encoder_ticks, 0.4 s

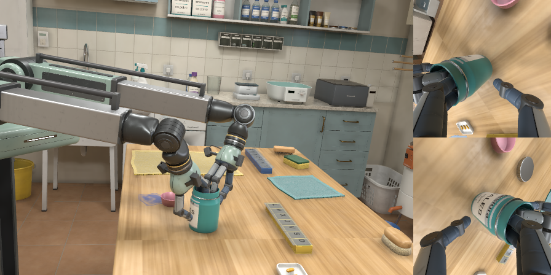R joints -28 85 259 27 -72 -67, 646 268 73, 0 48 -88, 0 88 48, 38, tips 0 -29 145, 12 29 147, -12 23 146. L joints 27 85 250 26 -98 -115, 645 361 74, 1 -48 -88, -2 88 -48, 38, tips 0 29 146, 12 -28 147, -12 -24 146. Torso joints 715. Camera 1208 -517 522, -55 79 -26, 81 59 8
1727,3017,259,2350,1225,1283,38,0,-29,145,12,29,147,-12,23,146,2361,3018,250,2343,934,734,38,0,29,146,12,-28,147,-12,-24,146,715

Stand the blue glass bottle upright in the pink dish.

1734,3007,259,2396,1242,1253,43,0,-29,145,12,29,147,-12,34,148,2365,3007,258,2378,916,722,42,0,29,146,12,-28,147,-12,-34,148,715
